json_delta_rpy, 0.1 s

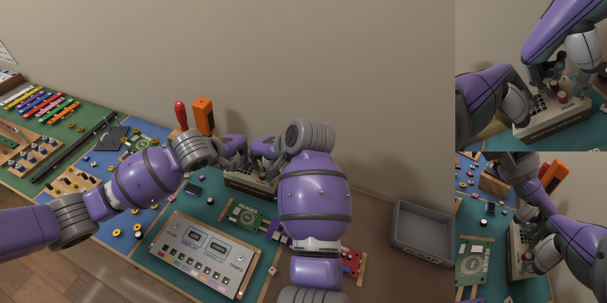R 572 -56 97, 0 0 -100, 48 88 0, 18, tips 15 24 124, 15 70 126, 6 44 74, -10 40 66. L 591 3 76, 16 -23 -96, -99 -3 -15, 0, tips 21 -44 81, 18 -44 123, 6 -44 75, -10 -40 67. Base. Camera 182 -198 630, 58 36 -74, 45 -89 -7

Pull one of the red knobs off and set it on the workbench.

{"right": {"position": {"x": 0.9, "y": -0.2, "z": -4.3}}}
